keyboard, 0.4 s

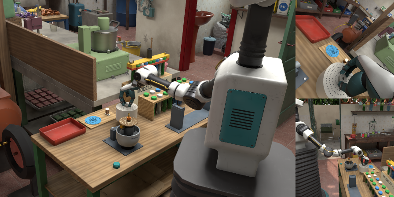R -65 750 1484, -1 100 0, -88 -1 48, 17, tips 16 31 124, 24 63 125, 6 64 125, -10 43 56, -22 42 51. Base. Camera 881, 3 43 90, 100 -6 0

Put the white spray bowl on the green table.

> f30 w2 x2 thumb -1 -21 7 index 2 11 3 middle 0 11 4
